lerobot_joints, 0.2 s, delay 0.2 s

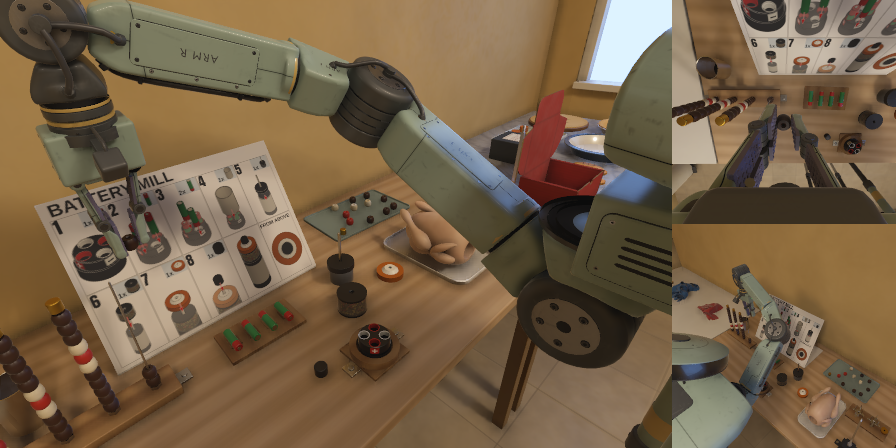R joints -1 122 -80 71 -69 107 -103, 649 366 270, 11 -1 -99, 0 -100 1, 18. Torso joints 579. Base. Camera 153 421 510, 67 -55 -50, -65 -75 -5
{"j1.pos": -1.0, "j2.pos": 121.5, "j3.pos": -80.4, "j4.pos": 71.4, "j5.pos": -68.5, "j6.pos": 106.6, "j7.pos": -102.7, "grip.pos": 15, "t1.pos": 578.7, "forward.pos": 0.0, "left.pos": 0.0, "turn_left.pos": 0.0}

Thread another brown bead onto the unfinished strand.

{"j1.pos": -7.9, "j2.pos": 121.5, "j3.pos": -82.7, "j4.pos": 66.3, "j5.pos": -69.8, "j6.pos": 106.8, "j7.pos": -101.7, "grip.pos": 13, "t1.pos": 578.7, "forward.pos": 0.1, "left.pos": 0.0, "turn_left.pos": 0.0}
